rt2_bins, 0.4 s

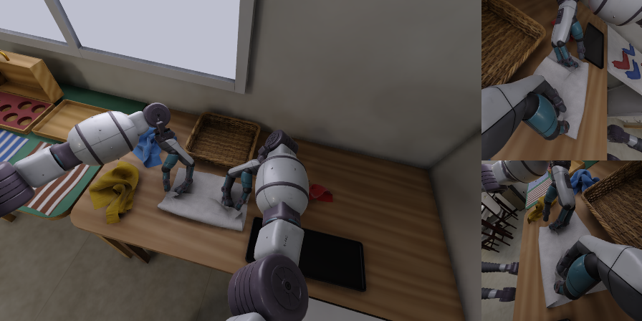R 759 -57 37, -82 -19 -54, 8 89 -45, 21, tips 22 37 153, 30 79 155, 6 79 154. L 708 152 39, -82 -19 -53, -50 69 52, 21, tips 21 -37 153, 30 -79 155, 6 -78 154. Base. Camera 440 -192 777, 54 22 -81, 46 -89 7

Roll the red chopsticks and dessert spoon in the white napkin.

0 133 129 131 131 118 128 186 128 123 128 128 132 128 127 134 128 133 130 131 130 118 128 182 128 133 128 128 124 128 128 120 128 128 128 128
